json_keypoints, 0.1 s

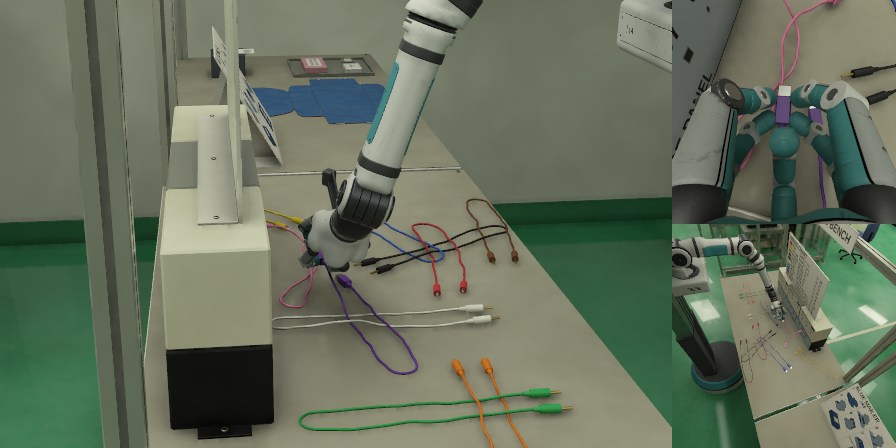R 629 -140 61, 16 -74 -65, -69 39 -61, 22, tips 0 -25 147, 23 -8 147, 8 9 144, 13 -17 93, -13 -7 146. Base. Camera 814 1445 716, -12 -93 -35, -99 13 0
{"arm": {"points": [610.5, -51.2, 139.1, 644.0, -148.4, 73.7, 614.9, -131.7, 47.7], "thumb": [0.0, -24.7, 146.8], "index": [22.9, -7.7, 146.7], "middle": [7.7, 8.8, 143.6], "ring": [12.7, -17.1, 93.5], "little": [-12.8, -6.7, 145.6]}, "base": [0.0, 0.0, 0.000]}

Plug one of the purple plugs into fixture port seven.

{"arm": {"points": [612.4, -51.5, 157.8, 637.9, -146.0, 87.1, 619.2, -134.6, 70.5], "index": [22.8, -7.7, 146.7], "middle": [-1.8, -0.4, 135.4], "ring": [12.5, -17.3, 93.7], "little": [-1.9, 1.5, 138.7]}}
